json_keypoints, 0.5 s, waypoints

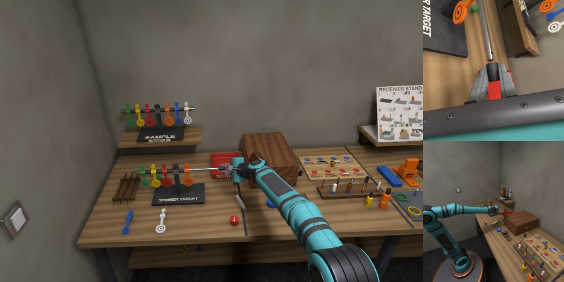R 653 -96 163, 89 23 -39, 44 -25 86, 19. Base. Camera -215 454 939, 74 -42 -52, -51 -86 -4
{"arm": {"points": [545.6, -123.9, 209.4, 644.3, -91.2, 146.4, 661.3, -100.8, 180.0]}, "base": [0.0, 0.0, 0.000]}

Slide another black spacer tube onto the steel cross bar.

{"arm": {"points": [564.9, -89.3, 208.0, 668.1, -58.7, 154.0, 676.7, -63.7, 171.3]}, "base": [0.1, 0.1, 0.000]}
